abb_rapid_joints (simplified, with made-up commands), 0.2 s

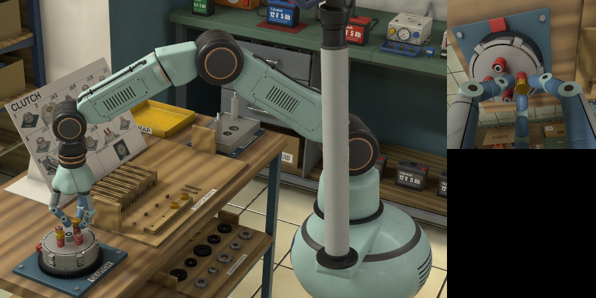R joints -37 44 70 -4 61 168, 488 371 109, 0 0 -100, -64 -77 0, 23, tips 0 -19 147, 17 9 146, -16 10 146. Torso joints 293. Base. Camera -476 1502 1049, 41 -79 -46, -88 -47 3
MoveAbsJ [-36.8,43.8,70.0,-4.4,60.7,168.5], v10, fine, tool0;
g_MoveTo 22.7;
Set_thumb [0.0,-19.3,146.6];
Set_index [16.9,9.5,146.1];
Set_middle [-16.3,10.4,146.2];
Set_torso [293.4];
Set_base [0.0,0.0,0.0];

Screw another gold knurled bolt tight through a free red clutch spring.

MoveAbsJ [-36.7,43.6,69.8,-4.3,61.2,149.6], v20, fine, tool0;
g_MoveTo 23.0;
Set_thumb [0.0,-19.2,146.5];
Set_index [17.0,9.4,145.9];
Set_middle [-16.6,10.5,146.2];
Set_base [-0.1,0.0,0.0];
